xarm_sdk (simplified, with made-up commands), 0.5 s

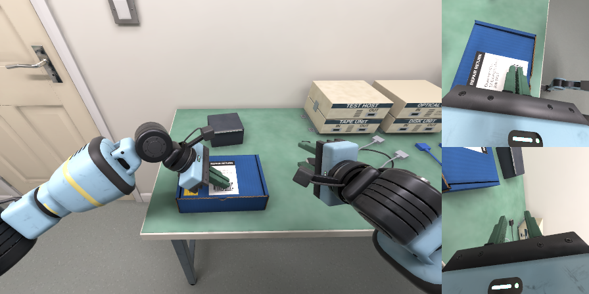R 521 -198 175, 89 13 -44, 44 8 90, 38. L 517 -14 83, 4 -70 -71, -100 -2 -3, 4. Base. Head -1 42. Camera 207 -1 489, 74 -1 -67, -1 -100 0
right.set_servo_cartesian([520.8, -197.7, 174.6, 116.4, 0.5, 98.8])
right.set_gripper_position(290)
left.set_servo_cartesian([517.4, -13.8, 83.5, -177.3, -44.7, -90.6])
left.set_gripper_position(29)
base.move(0.0, 0.0, 0.0)
head.move(-0.8, 42.2)

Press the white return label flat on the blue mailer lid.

right.set_servo_cartesian([533.5, -241.2, 191.6, 118.0, 0.2, 100.5])
right.set_gripper_position(313)
left.set_servo_cartesian([517.5, -13.8, 79.5, -177.6, -44.5, -90.4])
left.set_gripper_position(53)
